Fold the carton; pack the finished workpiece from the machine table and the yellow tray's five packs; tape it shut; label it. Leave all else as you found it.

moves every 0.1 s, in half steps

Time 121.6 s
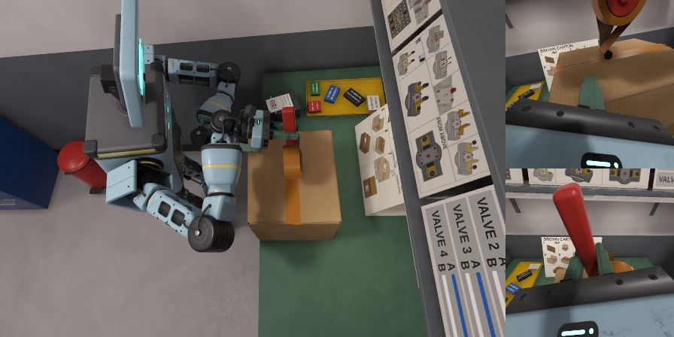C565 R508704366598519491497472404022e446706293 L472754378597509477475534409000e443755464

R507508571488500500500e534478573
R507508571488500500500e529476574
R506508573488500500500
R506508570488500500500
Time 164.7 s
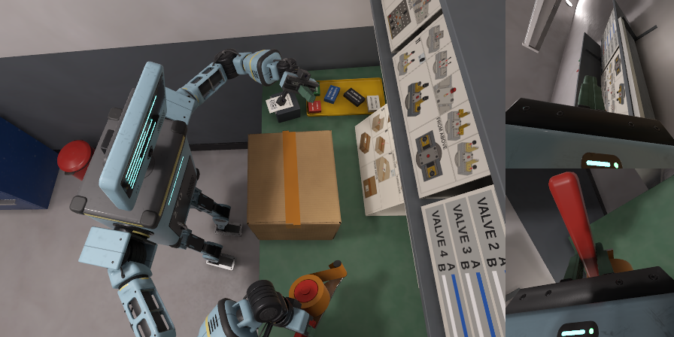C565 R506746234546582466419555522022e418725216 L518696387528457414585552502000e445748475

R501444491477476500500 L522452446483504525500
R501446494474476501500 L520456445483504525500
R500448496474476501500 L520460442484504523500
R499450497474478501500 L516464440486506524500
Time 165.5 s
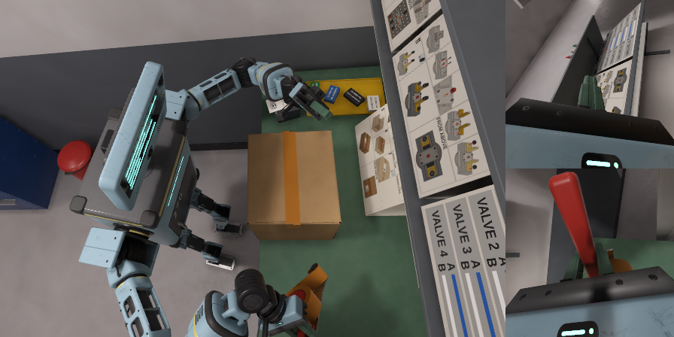C565 R507722231558566452418547466022e417715217 L526678359538451422557579479000e464741457

R500454507472480505500 L501478429489510526500
R499458509471482506500 L501484427490512525500
R500460512469484505500 L497482425490512525500
R501462514469484505500 L493488424492510526500
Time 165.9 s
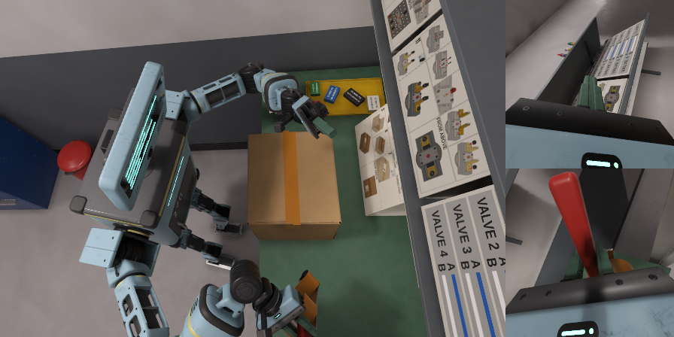C565 R507713233562557446423533446022e417711218 L526674343541453422539586468000e472737446

R500462516468484507500 L489490422494510527500
R498464520467486509500 L486494420496512528500e524484442
R497466521467488509500e503476511 L481496420497512526500
R499470525467488509500e504472514 L477502420497512526500
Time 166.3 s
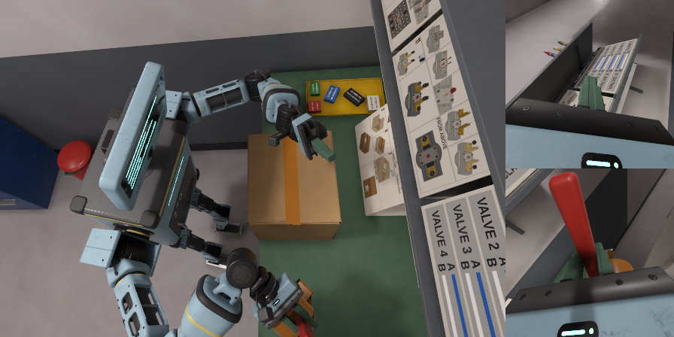C565 R507706237566546440428513431022e418707220 L523672325543459420518591463000e477734433

R499468525465490508500 L472500420498512524500
R497474529465490508500 L472506421500512523500
R496474530466492511500 L469510422502512524500
R497474533466494511500 L463512423502510524500
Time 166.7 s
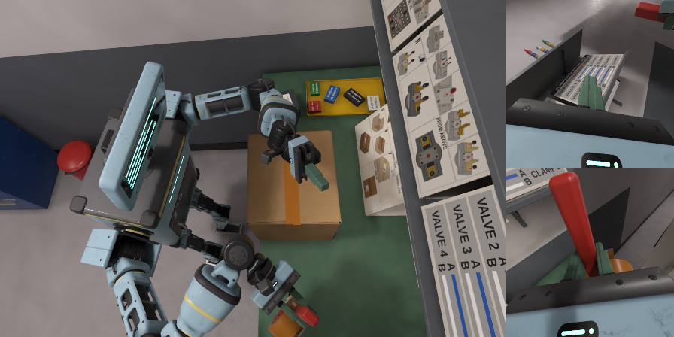C565 R507700243568534435434489426022e420701224 L517673308542467416497592462000e480730420

R498474536464494510500e504460525 L461516424505510524500
R498476536464494510500e496448528 L460516426505510524500
R494476534466496511500e495446532 L461514431504510521500
R497488521479498509500e500470521 L474512457504506514500
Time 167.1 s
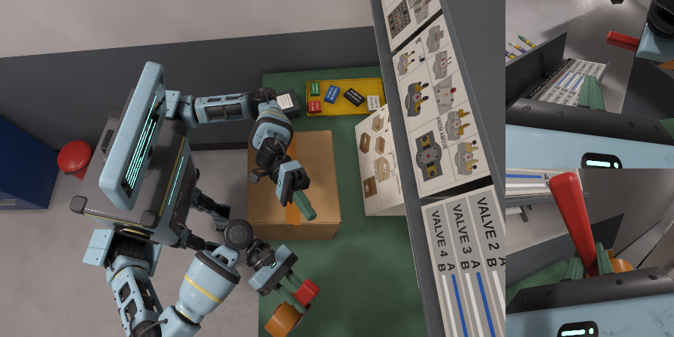C565 R506696250568521430438466429022e420692230 L509677292540477412479592466000e481728408

Re499488509
L500500500
hold
R500498500497500501500 L500502500
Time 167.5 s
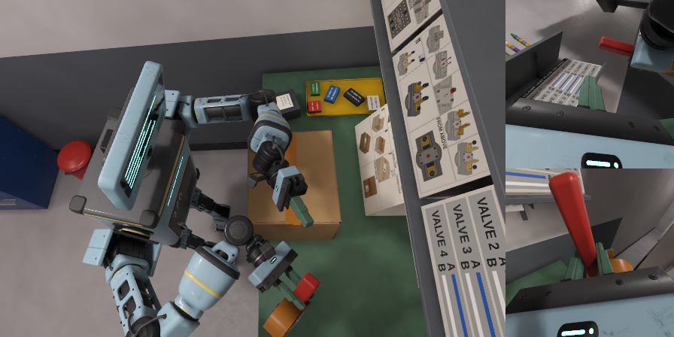C565 R506695251568520430439463430022e420690230 L508678290540478411476591467000e480727407

hold
hold
hold
L499500502
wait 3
B498501504
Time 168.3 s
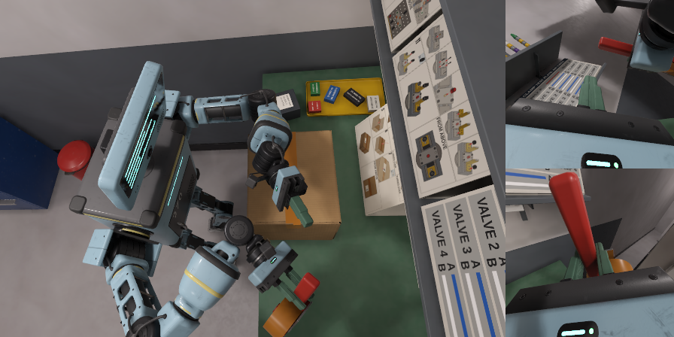C565 R507695251568519430439462430022e420690231 L508678290540478411476591467000e480727407

B493504516
R496498502 B486508533
B479511549
B475513560
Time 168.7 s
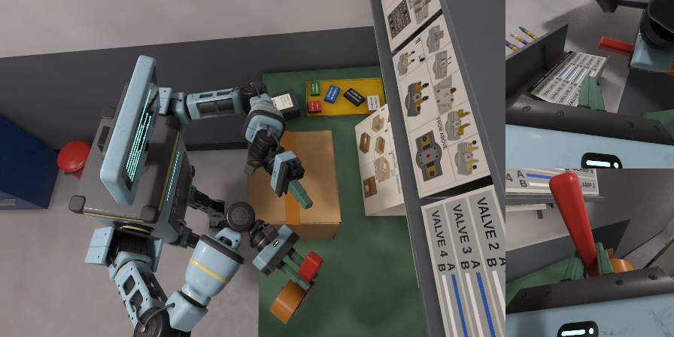C565 R510695266574520436446462425022e425691238 L508678305548478415479591465000e470727419

B472514566
B472514565
B475512559
B480510549
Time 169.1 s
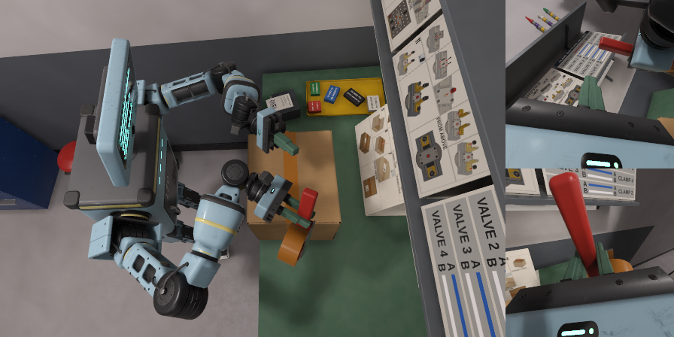C565 R512695301585519451461462416022e435690257 L502677339563478426487591462000e444727443

B486508534
B493504517
B498503510
B499508519
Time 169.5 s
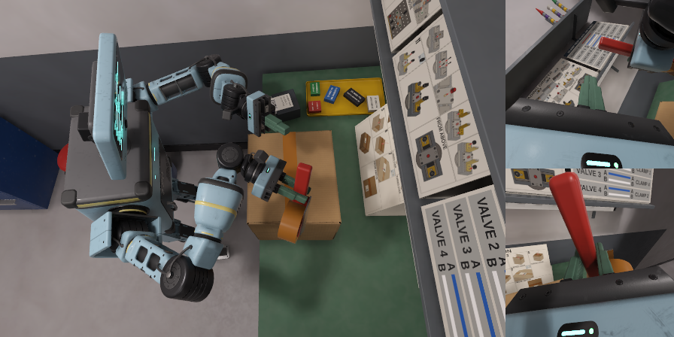C565 R511695313588519457467462414022e438690264 L499677350568478430489591461000e433727450

B497516536
B495523552
B494528561
B493530566
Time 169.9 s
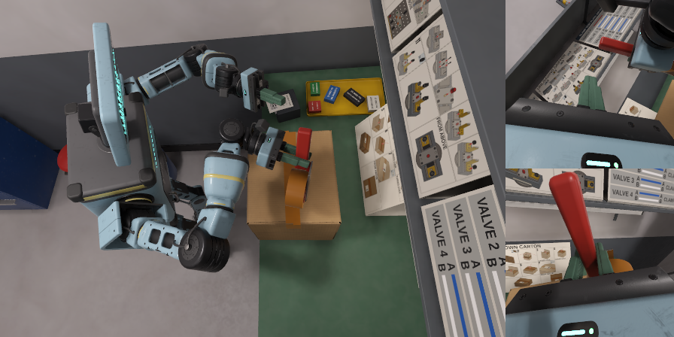C565 R514695344594519471480462410022e447690284 L496678379578478441495591460000e417727468

B494528564
B494525557
B496520545
B497512529
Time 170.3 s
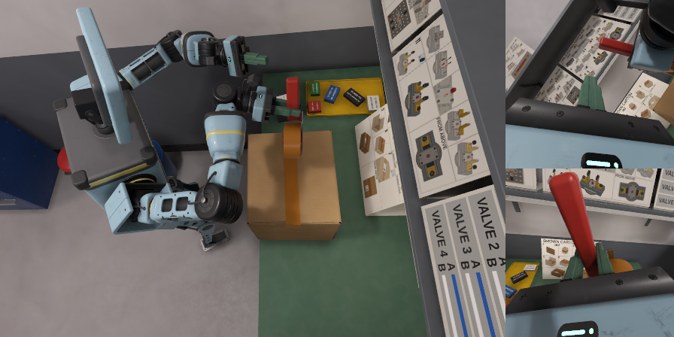C565 R510695378597519486494462408022e454690311 L487678410586478454501591459000e393727487

B499505513
hold
hold
L501500498
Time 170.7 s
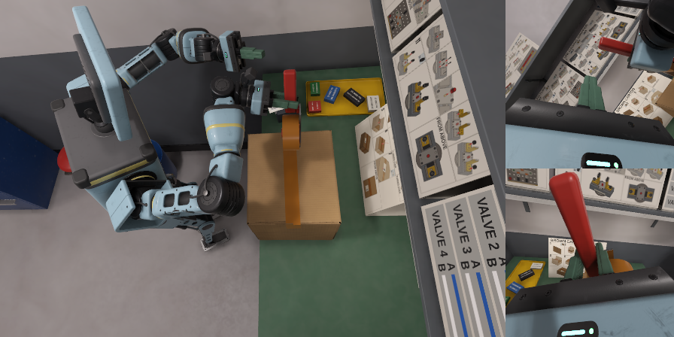C565 R509695384597519489497463407022e455690314 L485678415588478457503591460000e390727489

hold
hold
hold
hold
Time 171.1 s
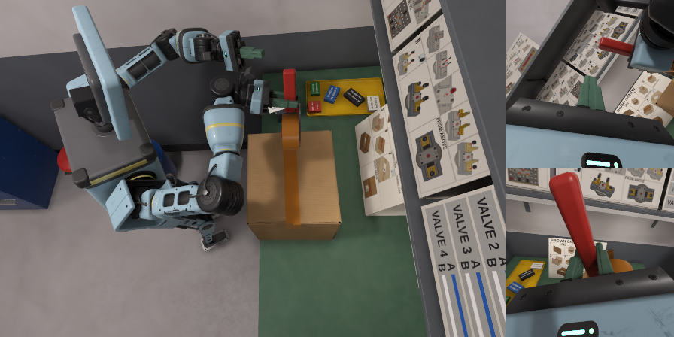C565 R509695385598519489497462407022e455690314 L485678416588478457503591460000e390727489

L487540483493504508500
L472578468485510514500
L465592461481512517500
L459584458481512517500
